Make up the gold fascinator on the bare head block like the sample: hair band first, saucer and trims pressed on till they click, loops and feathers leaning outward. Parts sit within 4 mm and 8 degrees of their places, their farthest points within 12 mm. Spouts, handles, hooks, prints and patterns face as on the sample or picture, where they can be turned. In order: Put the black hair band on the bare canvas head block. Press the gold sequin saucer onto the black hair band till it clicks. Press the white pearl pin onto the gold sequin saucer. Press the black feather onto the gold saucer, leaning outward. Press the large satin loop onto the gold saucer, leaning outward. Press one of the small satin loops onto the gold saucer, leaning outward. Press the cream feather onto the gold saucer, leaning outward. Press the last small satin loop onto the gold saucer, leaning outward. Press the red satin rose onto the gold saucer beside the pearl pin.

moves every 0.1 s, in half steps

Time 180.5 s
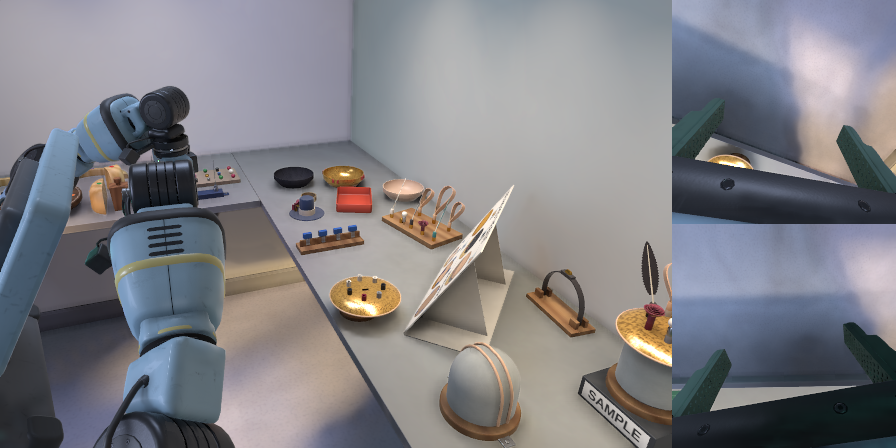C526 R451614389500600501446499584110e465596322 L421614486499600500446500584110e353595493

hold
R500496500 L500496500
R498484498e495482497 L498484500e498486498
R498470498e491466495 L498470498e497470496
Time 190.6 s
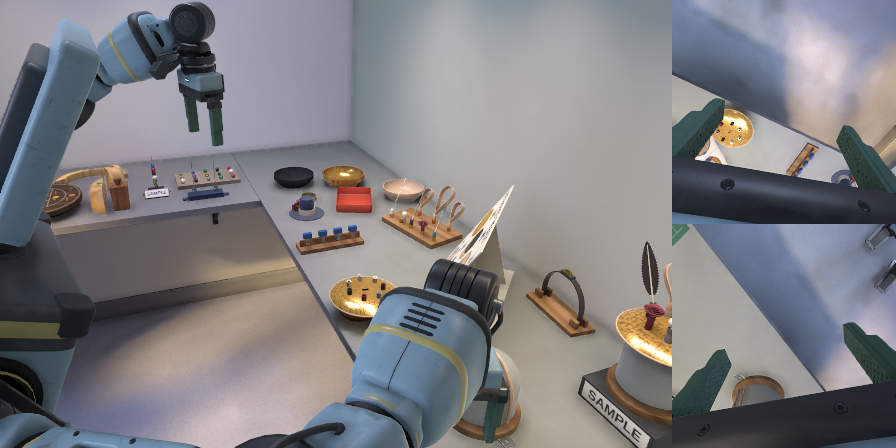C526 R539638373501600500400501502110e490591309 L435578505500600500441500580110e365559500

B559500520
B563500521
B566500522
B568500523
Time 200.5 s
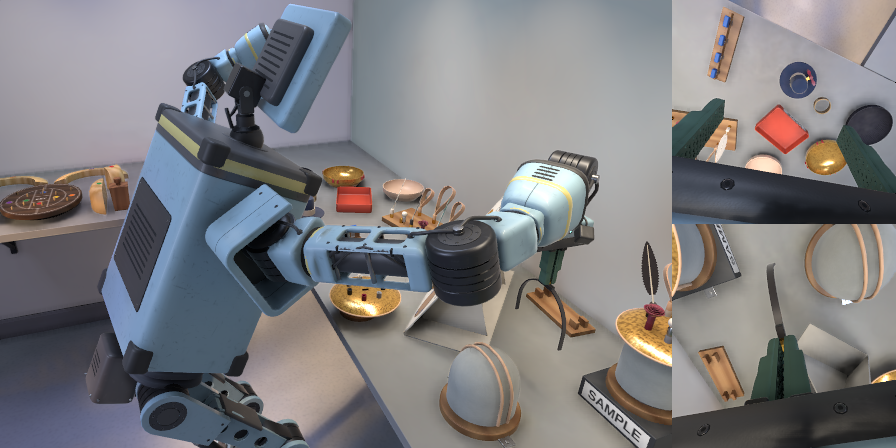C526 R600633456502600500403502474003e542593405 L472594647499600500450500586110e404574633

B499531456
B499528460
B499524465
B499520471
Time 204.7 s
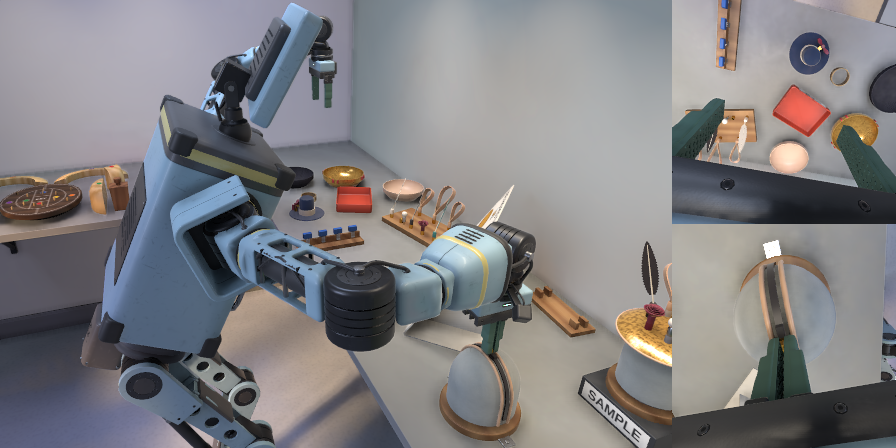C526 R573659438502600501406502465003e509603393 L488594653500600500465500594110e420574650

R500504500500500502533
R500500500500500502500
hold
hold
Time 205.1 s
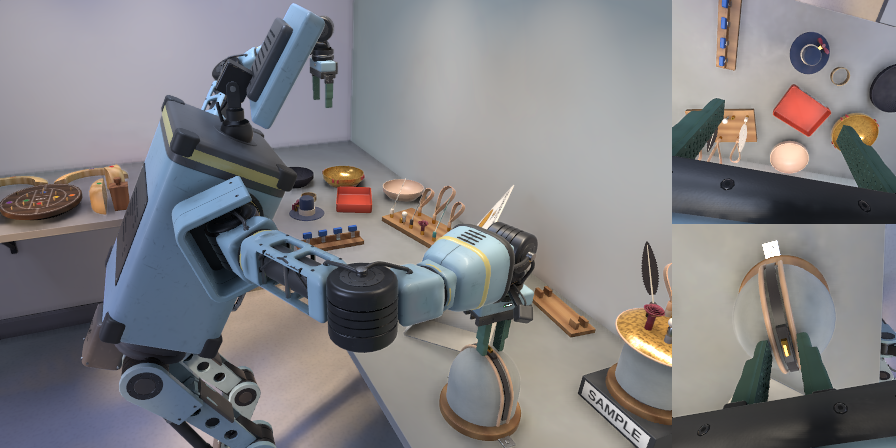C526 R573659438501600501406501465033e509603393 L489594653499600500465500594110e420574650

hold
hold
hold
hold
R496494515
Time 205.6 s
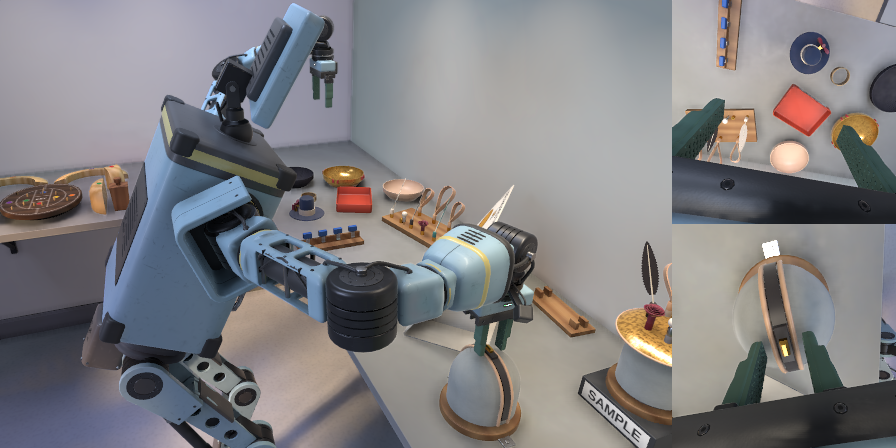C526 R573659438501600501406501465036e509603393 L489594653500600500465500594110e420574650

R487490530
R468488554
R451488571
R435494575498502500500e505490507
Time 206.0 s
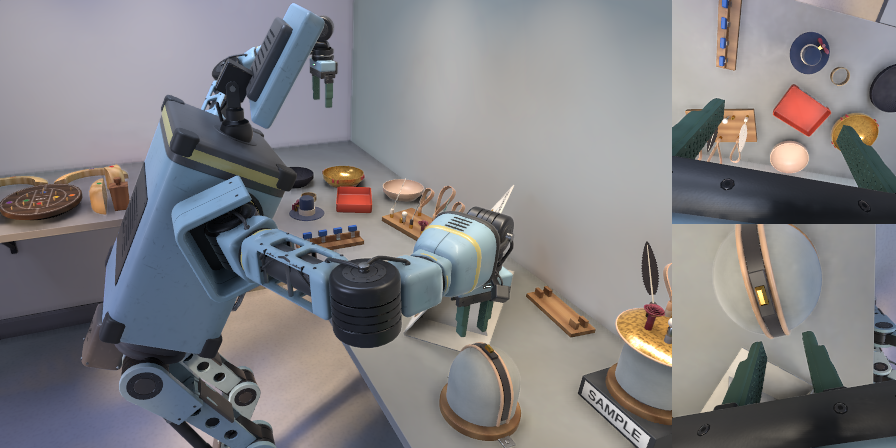C526 R565656451501600501406501465036e510602394 L489594653499600500465500594110e420574650

R425504573e505486507
R420510568500502500500
R417514566500504502540
R420516570500504502540
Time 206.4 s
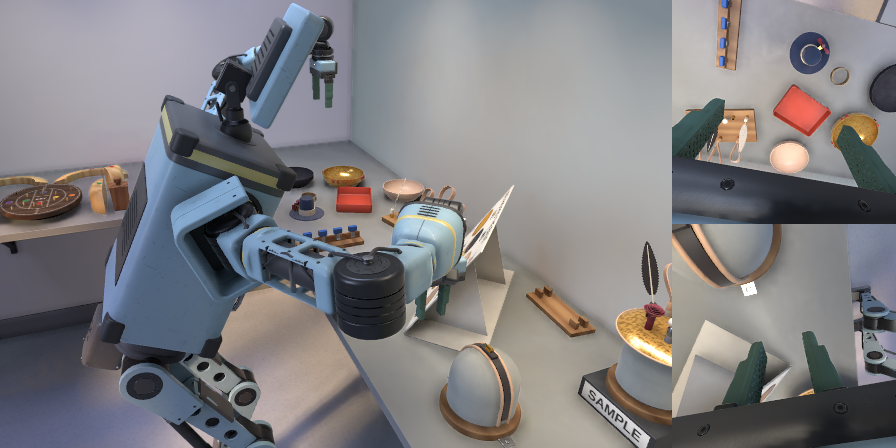C526 R548658466501600500406501467043e512600396 L488594653500600500465500594110e420574650

R427516576500504502540
R436516583500504500540
R446516590500504500540e554480568
R456516594500504500528e557478580
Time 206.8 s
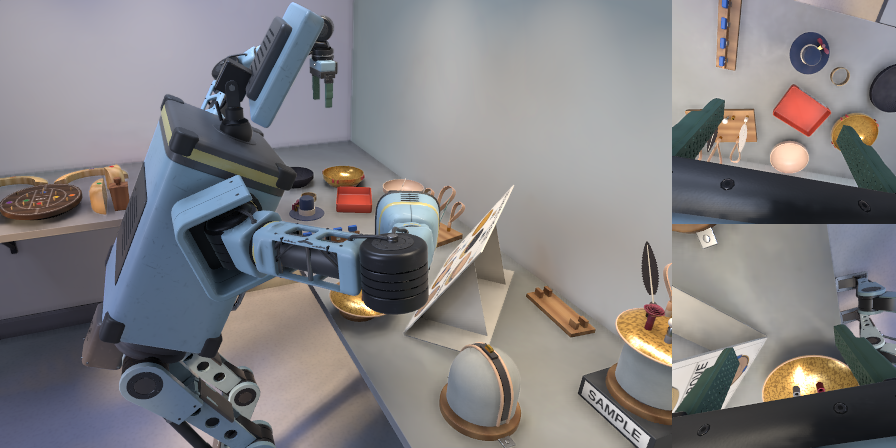C526 R535661485501600500405501470100e521597407 L488593653500600500465500594110e420573650

R465518597e555478592
R467518598500502502500
R469516598500504500500
R467514596
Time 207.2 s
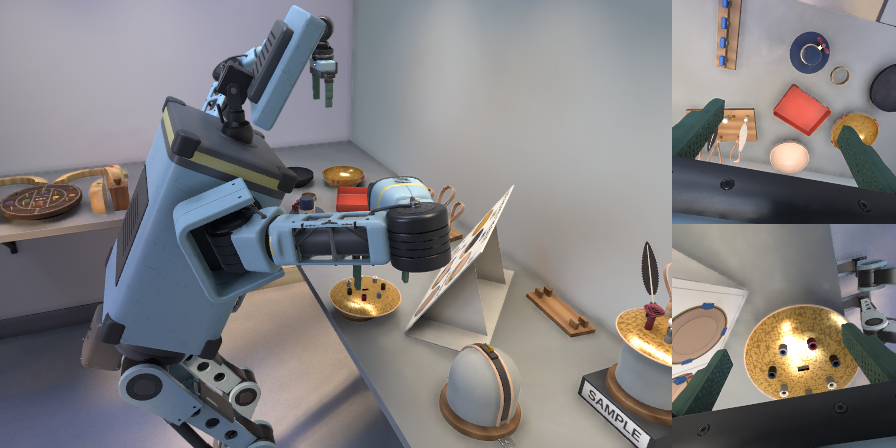C526 R527665507501600500404501472107e532594428 L489594653500600500465500594110e420574650

R465522585500502500500
R469518562
R478512538e509498541
R488506514
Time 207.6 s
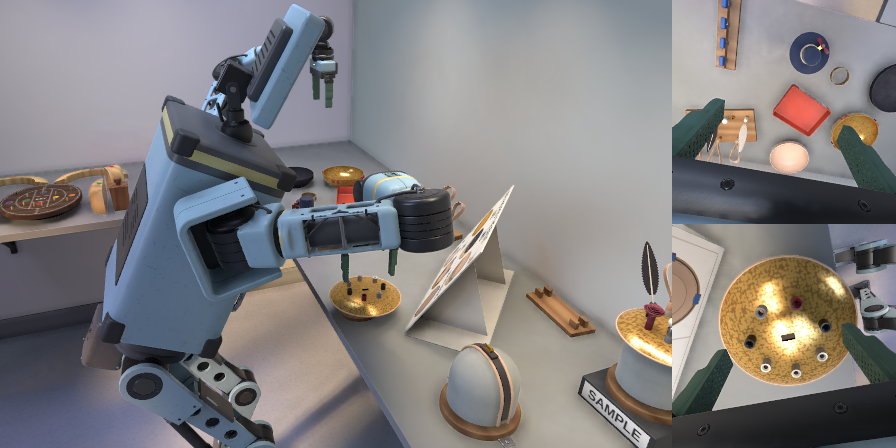C526 R521668519501600500404501472107e537595445 L489594653500600500465500594110e420574650

R496502503
hold
hold
R500500500
hold
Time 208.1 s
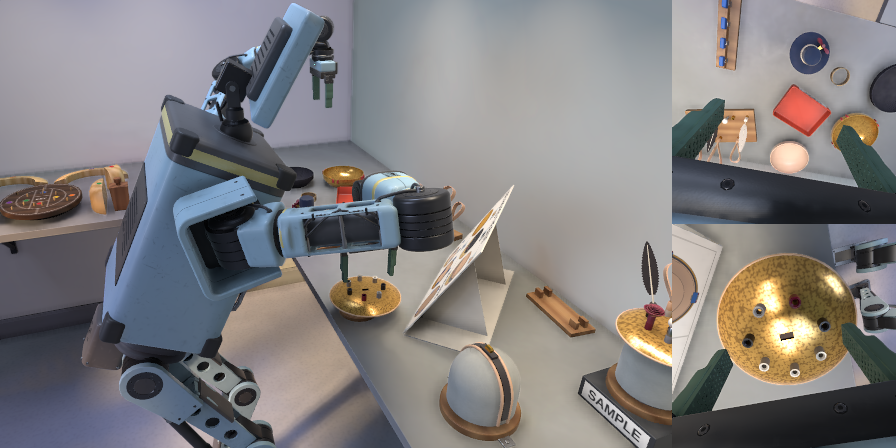C526 R521669519501600500404501473107e537595445 L489594653499600500465500594110e420574650

R498506502
R497516509502500500500
R498526511
R499530506
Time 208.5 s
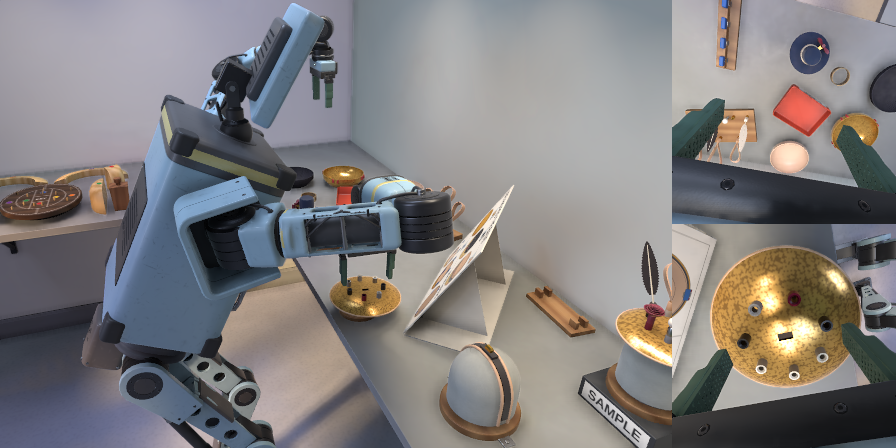C526 R520673520501600501404501472107e538597447 L489594653500600500465500594110e420574650

R500530502
R500528500
R500520500
R500512500
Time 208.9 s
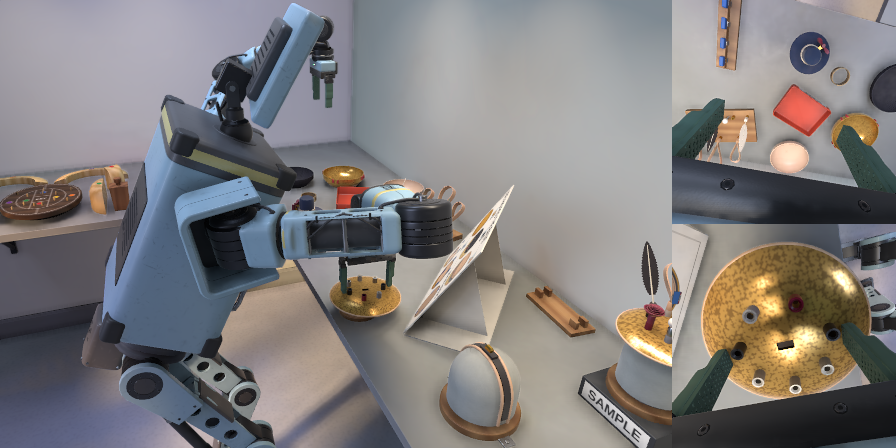C526 R520678520501600501404501472107e538600448 L489594653500600500465500594110e420574650

R500506498
hold
hold
R500500500500500500497
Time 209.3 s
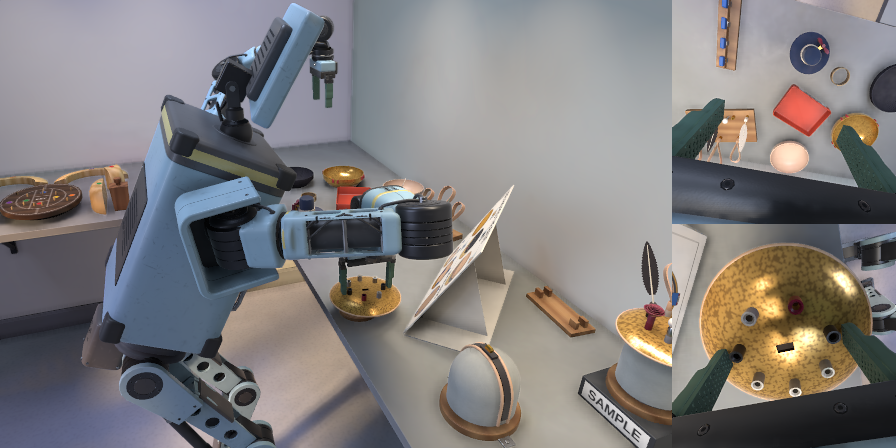C526 R520679520501600501404501472107e538601448 L489594653500600500465500594110e420574650

hold
R500500500500500500497
hold
R500500500500500500497
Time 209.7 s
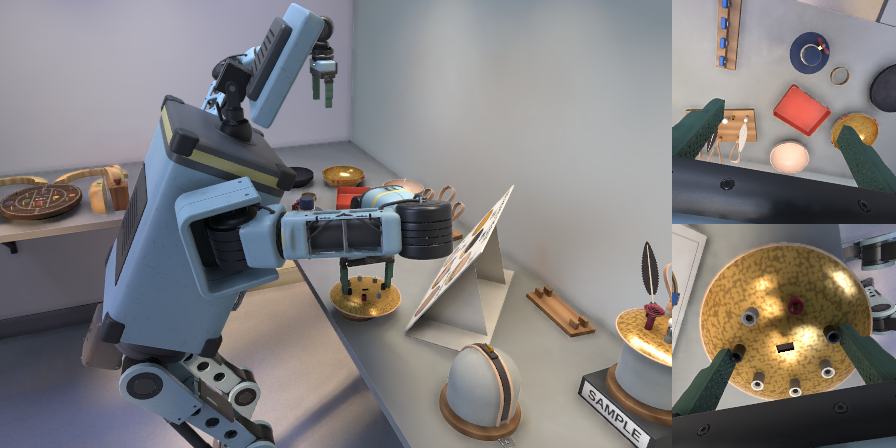C526 R520679520501600501404501472101e538601448 L489594653499600500465500594110e420574650

hold
R502498500500500500497
R500492500
R500484500
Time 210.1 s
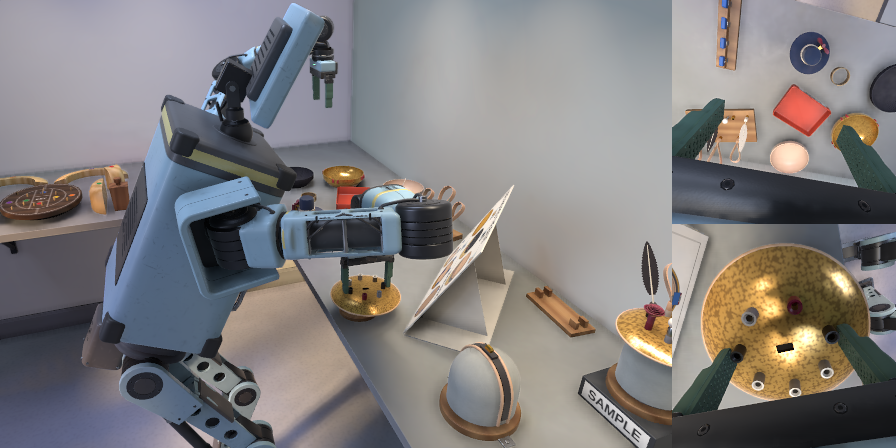C526 R520677520501600501404501472098e538600448 L489594653499600500465500594110e420574650

R500472500500500500497
R500466500
R500476502
R500492500500500500497
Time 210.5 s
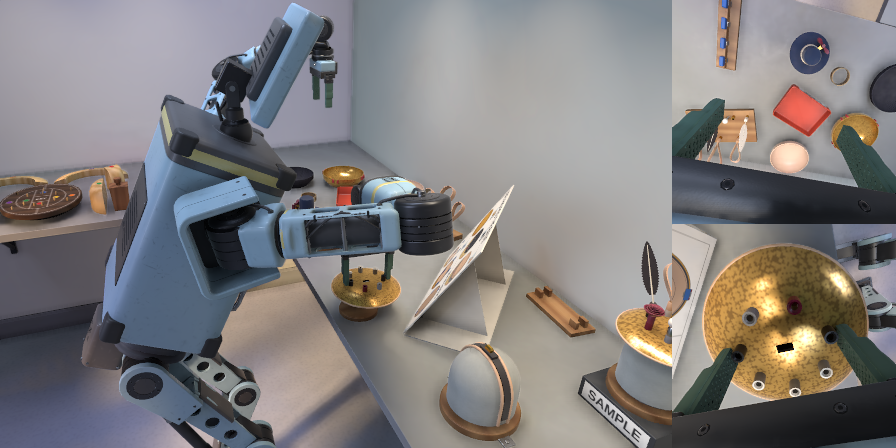C526 R520672520501600501404501473096e538597447 L488594653500600500465500594110e420574650

R500500500
R500500500
R500498498500500500497
R502490489e496490490
R504480477e494486473
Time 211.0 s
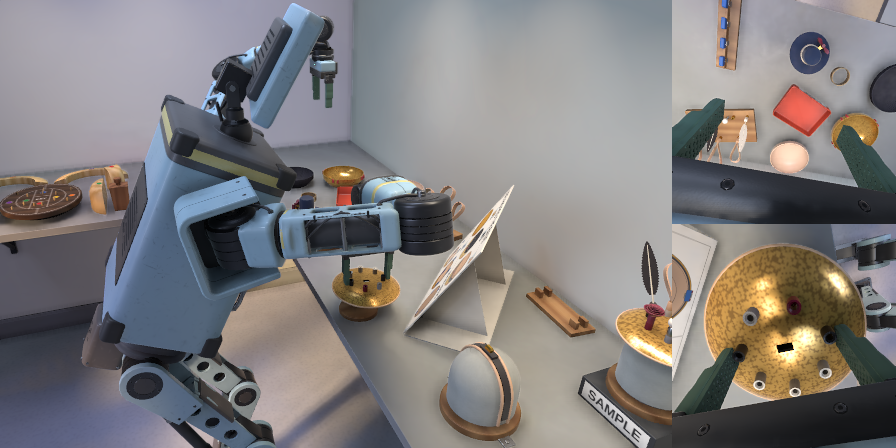C526 R521671519501600501404501473094e537597446 L489594653499600500465500594110e420574650

R509466454500500502497e487480445
R514452435500506502500
R518448422500522500500
R521448416500538500497
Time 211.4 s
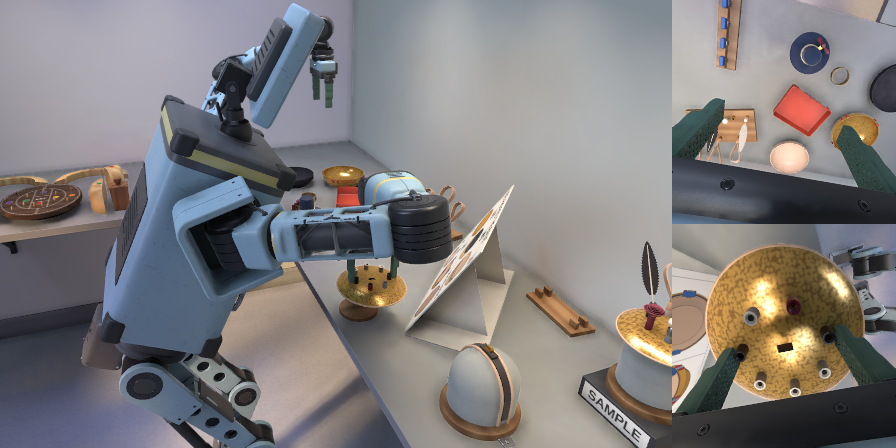C526 R524662506500600502402501480092e533592430 L489594653499600500465500594110e420574650

R525454413498550500500
R527458413498558500500e449492411
R530464410498560500497
R534470407498560500500
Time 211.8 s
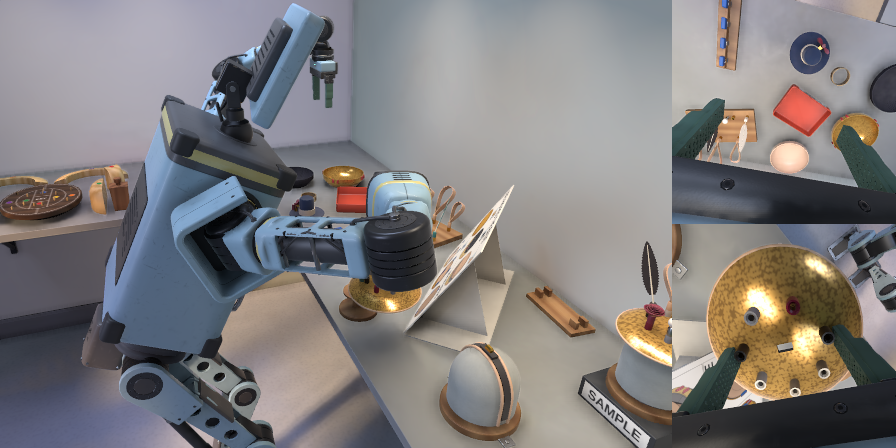C526 R530652487500600501402500520090e522592409 L489594653499600500465500594110e420574650

R540476409498558498500
R547480412498558498497
R555486416498558500500
R562490419498560500500e461516462
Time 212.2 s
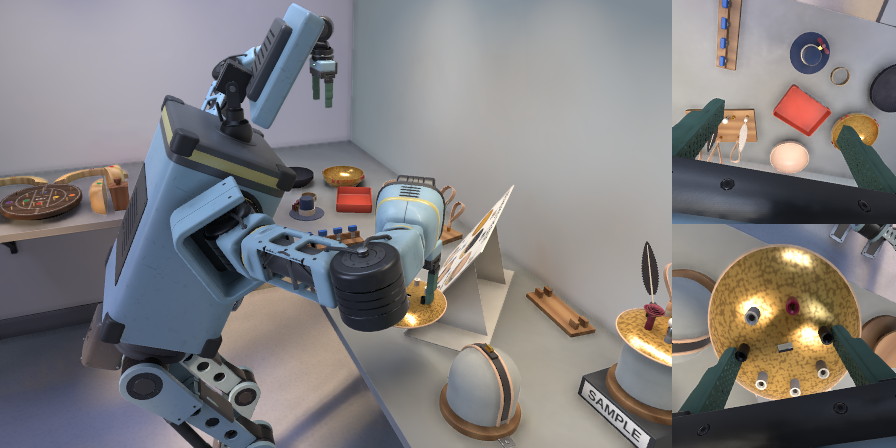C526 R540648467500600500420500560088e511597395 L488594653500600500465500594110e420574650

R567494422498560498497e469508473
R571498428498558498500
R576504431500554500500
R581506434500546500497
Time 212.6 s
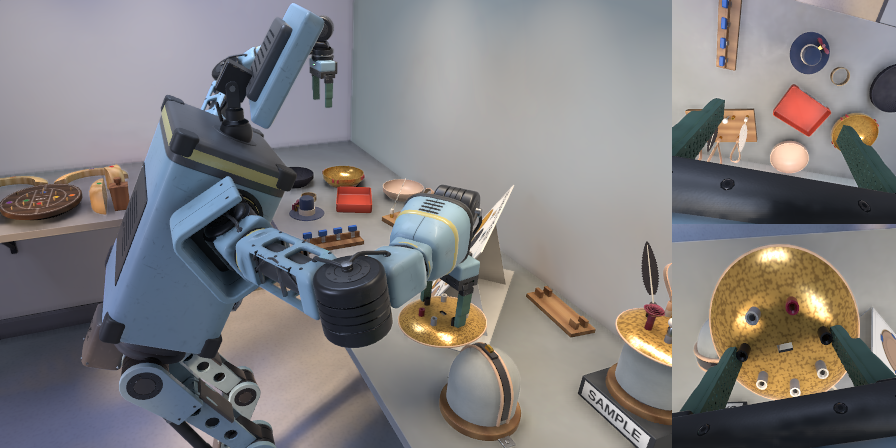C526 R555648450500600500453500588087e506600391 L488594653500600500465500594110e420574650

R579510439498528498500
R573514448498510498500
R557514463500502498497
R537510480
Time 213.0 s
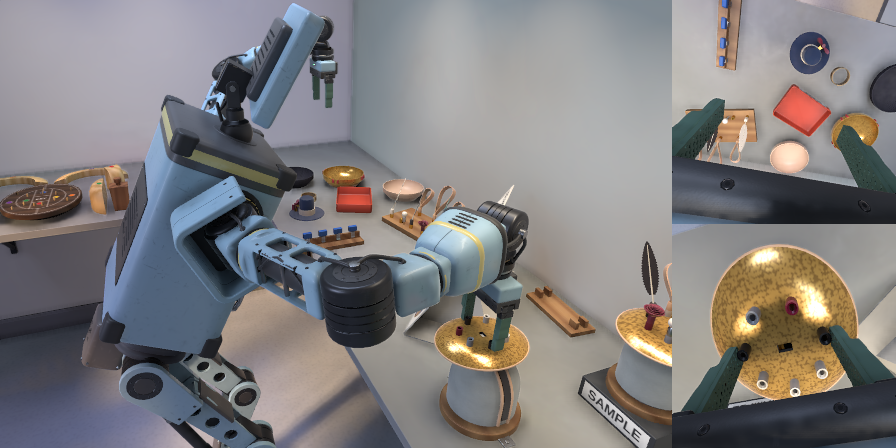C526 R570650439500600499466501594085e508600393 L489594653499600500465500594110e420574650

R517506493
R506502499498498500497
hold
R500500500500500498500
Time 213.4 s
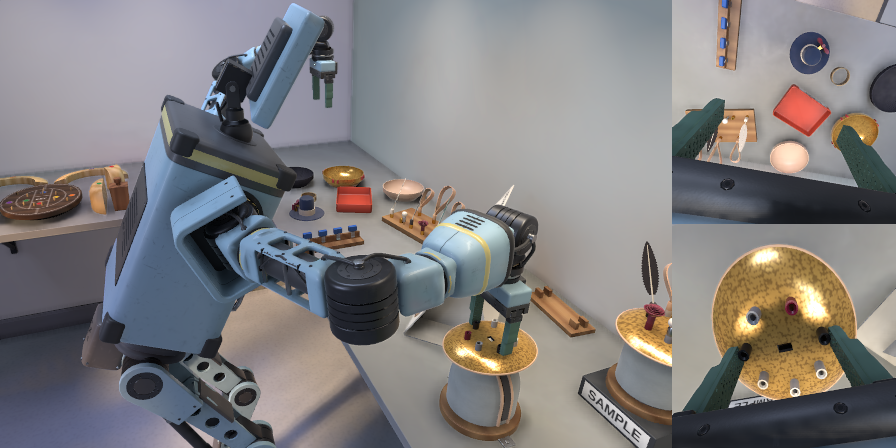C526 R572651437500600498465502594083e509600394 L488594653500600500465500594110e420574650

R498500500500500498497
hold
hold
R502506500
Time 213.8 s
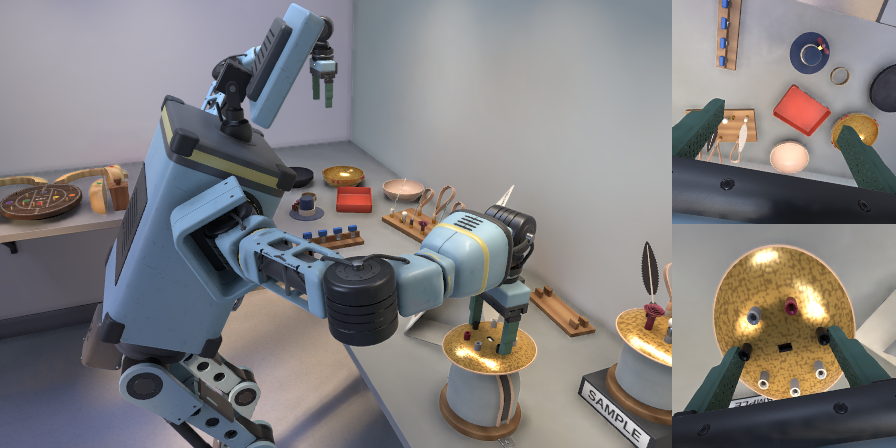C526 R572651437501600498465502594082e509600393 L489594653500600500465500594110e420574650

R502512500500500500497
R500512500
R498510500
R500510500
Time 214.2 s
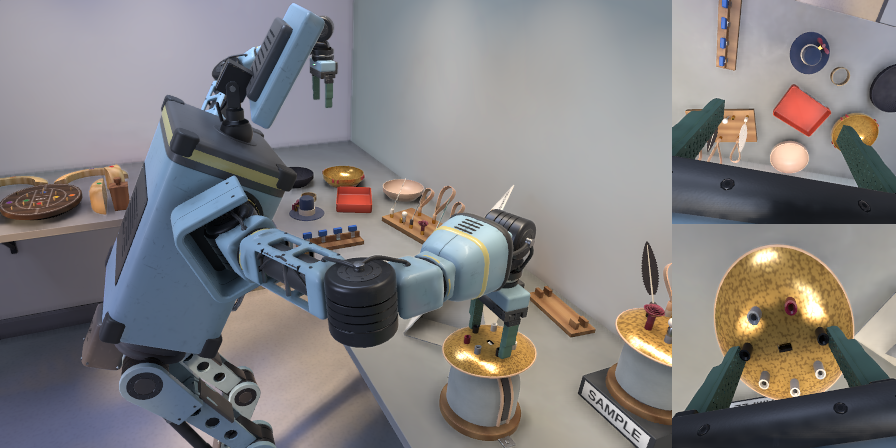C526 R572654437501600498465502594080e509601393 L489594653499600500465500594110e420574650

R500508500502500500497
R500506500
R498508500
hold
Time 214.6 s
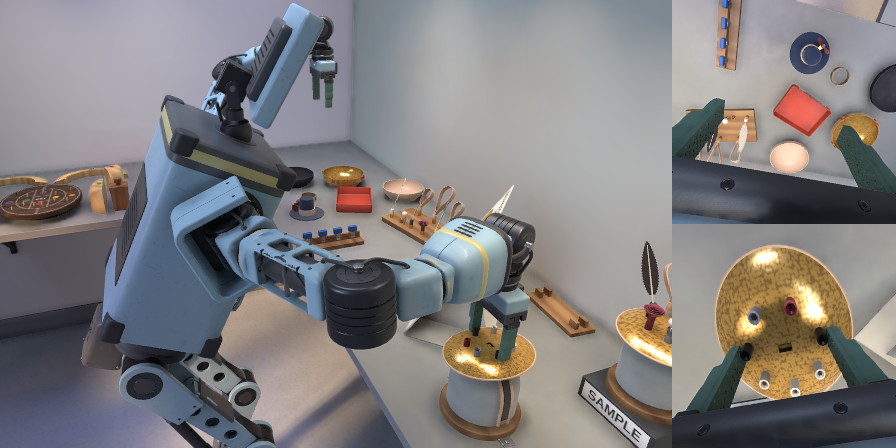C526 R572655437501600499465501594079e509601393 L488594653500600500465500594110e420574650

R500508502500500502528
hold
hold
hold
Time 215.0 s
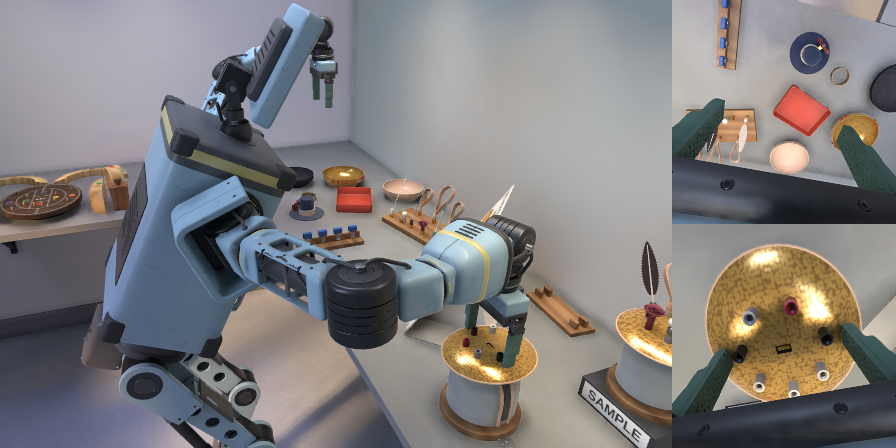C526 R572656438500600499465501594107e509602393 L489594653499600500465500594110e420574650

hold
hold
hold
R502504500
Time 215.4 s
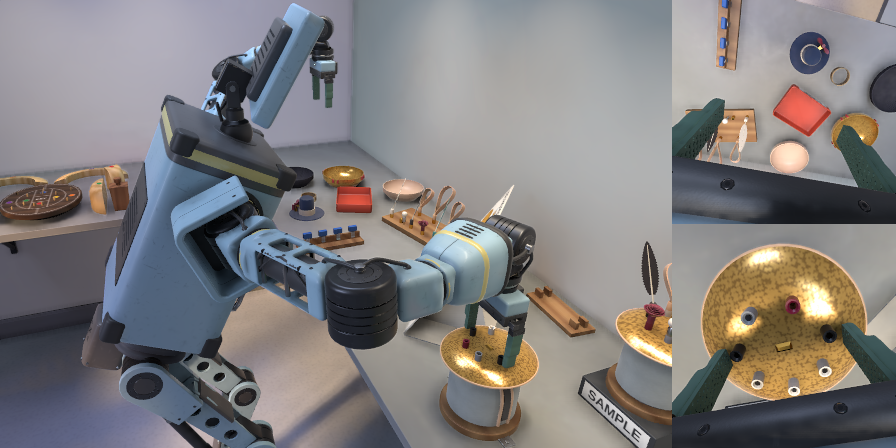C526 R572656438500600499465501594107e509602393 L489594653500600500465500594110e420574650

R504510501
R504514499
R502518500
R498524498
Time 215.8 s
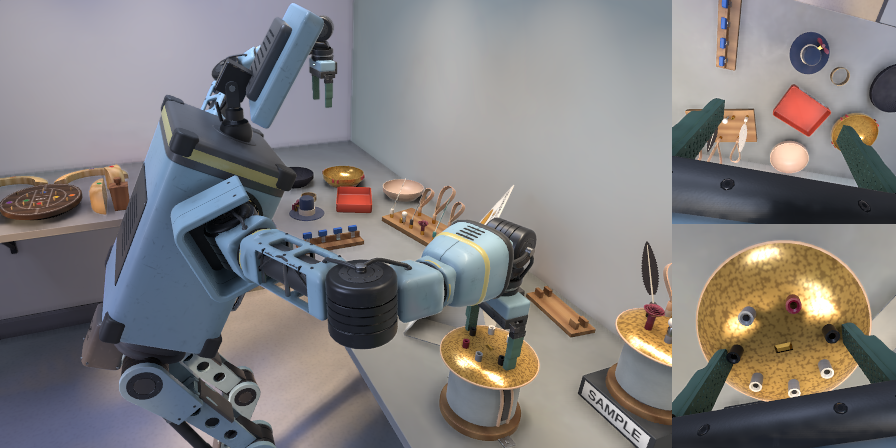C526 R573657438501600499465501594107e509602393 L488594653500600500465500594110e420574650

R497532496e496500501
R497538496
R497544494
hold
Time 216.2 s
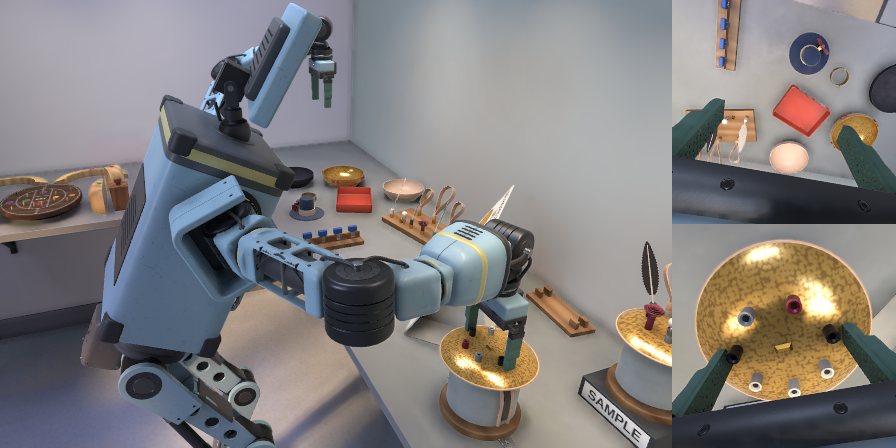C526 R573657438502600500465501594107e509601393 L488594653500600500465500594110e420574650

R497546494
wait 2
R500524498
R502502498497500505503
R502480500
